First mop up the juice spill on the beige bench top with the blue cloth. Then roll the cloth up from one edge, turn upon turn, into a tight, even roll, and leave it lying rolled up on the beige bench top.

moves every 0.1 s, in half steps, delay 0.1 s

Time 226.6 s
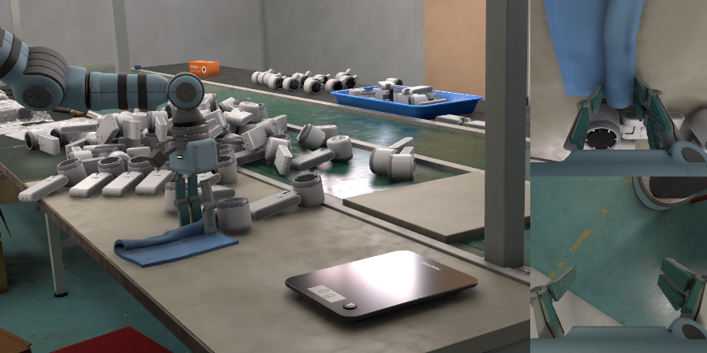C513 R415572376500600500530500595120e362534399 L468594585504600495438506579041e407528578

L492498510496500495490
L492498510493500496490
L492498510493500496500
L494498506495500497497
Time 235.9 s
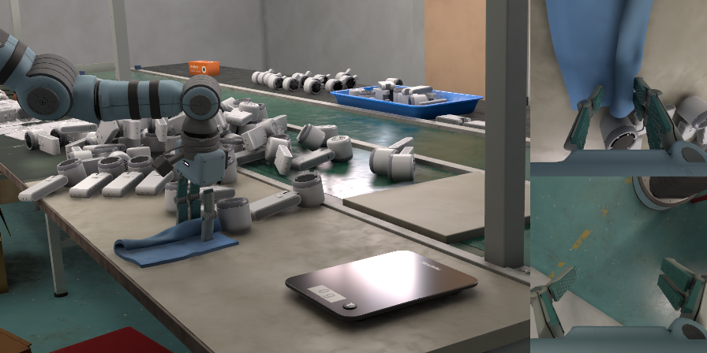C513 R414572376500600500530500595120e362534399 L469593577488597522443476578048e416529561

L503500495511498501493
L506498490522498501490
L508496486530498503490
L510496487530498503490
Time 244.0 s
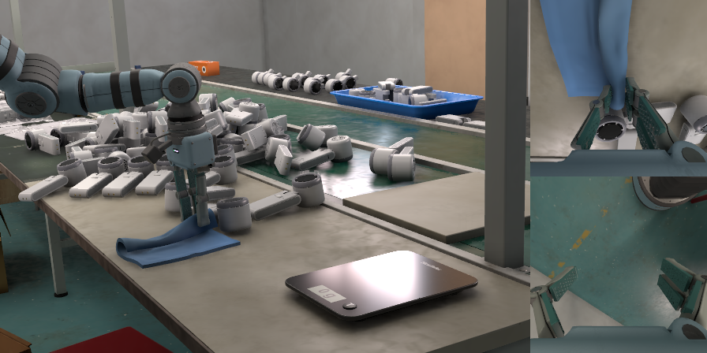C513 R415572376500600500530500595120e362534399 L468590582502600509442494581014e407530574

L501502498505500503500
L500500500503500502497
hold
hold
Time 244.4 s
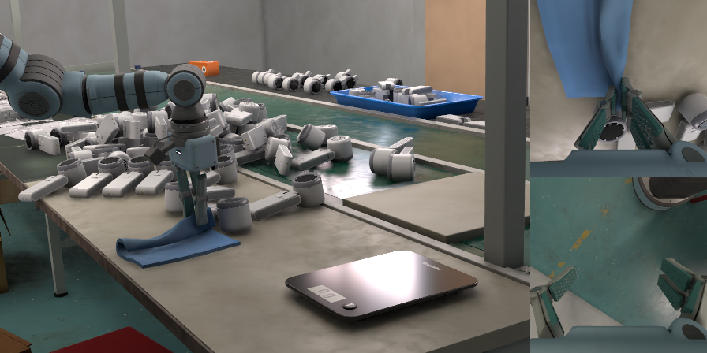C513 R415572376500600500530500595120e362534399 L469590582500599512442490581005e409530572

L503502495511500504500
L507502488522498510500
L512502482530496512510
L512504482533496511500
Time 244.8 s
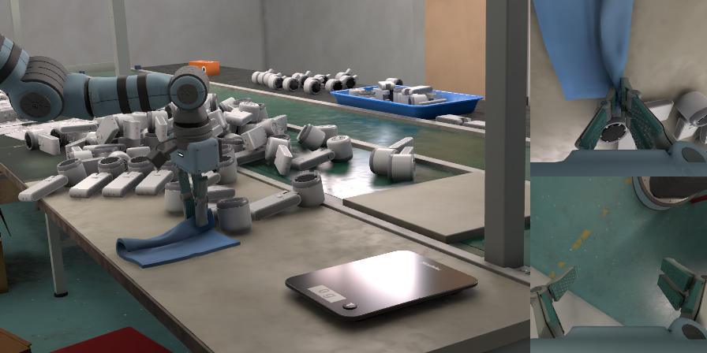C513 R414572376500600500530500595120e362534399 L469591580495598521442480579006e413531564

L513506480534496510497
L511506481532496509493
L511508483526496507500
L509506484519498506500
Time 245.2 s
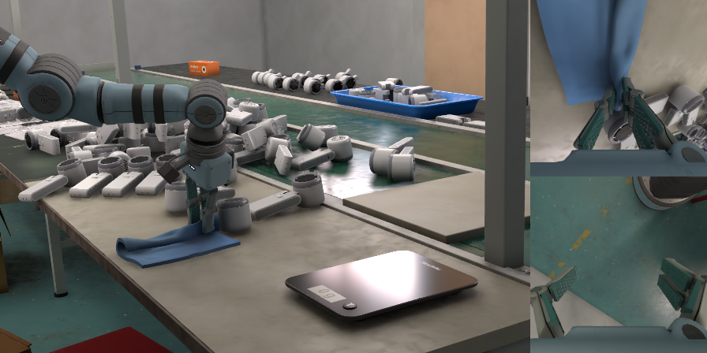C513 R415572376500600500530500595120e362534399 L472593576486589543442457570007e422526550

L507502488512500502500
hold
hold
hold
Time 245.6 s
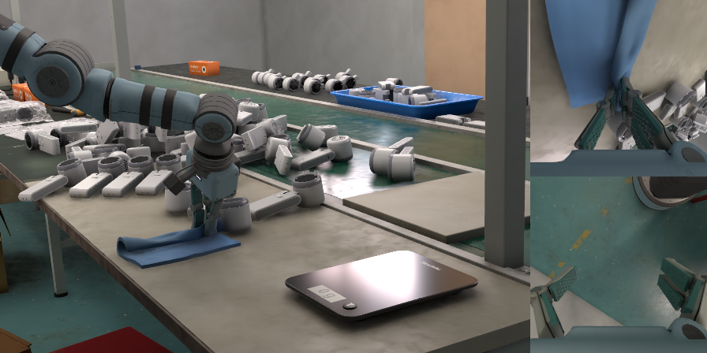C513 R415572376500600500530500595120e362534399 L473593575485587548443453567007e425523546

hold
hold
L501500498497500498507
L505498496491502495511
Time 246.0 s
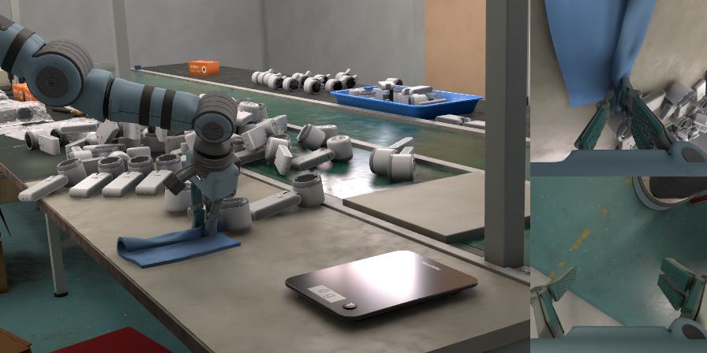C513 R415572376500600500530500595120e362534399 L473593575486587547443454568010e424523547

L507498492491502495500
L507498492492502498505
L507498488491502500500
L510496485489502499506
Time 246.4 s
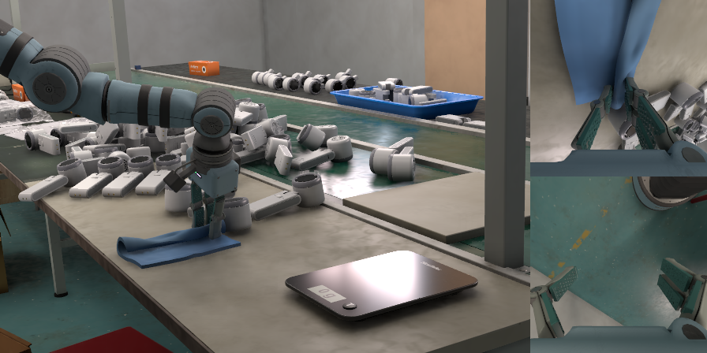C513 R414572376500600500530500595120e362534399 L474593573488590542443459571024e423525548

L511496483487502499500
L510498485484500500504
L510500485486500501500
L511498488489500499500
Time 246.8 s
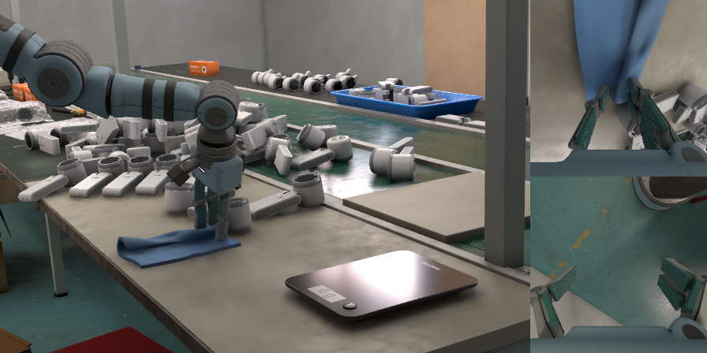C513 R415572376500600500530500595120e362534399 L476592570489593534443466575034e426521548

L507498492494500499500
hold
hold
L499500502505500498493
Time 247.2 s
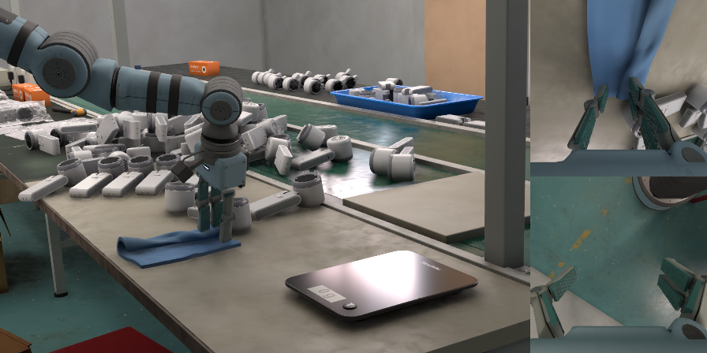C513 R415572376500600500530500595120e362534399 L478592569489595530443469576034e427520548

L495500504513500498485
L494502506516500500500
L494502506518498501500
L492502510512498502500
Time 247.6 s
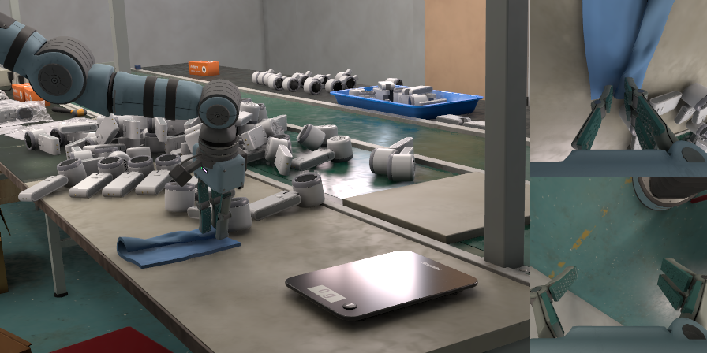C513 R414572376500600500530500595120e362534399 L477592570489592538443463573019e426521546

L490500513508498502500
L489500517503500504500
L489500517500500504500
L489500517497500505500
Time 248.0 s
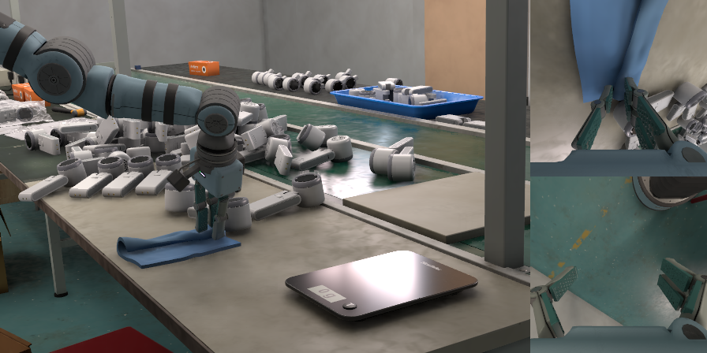C513 R415572376500600500530500595120e362534399 L475592572487590542443459571019e425522547

L490500513
L494500506501500503500
hold
L500498500
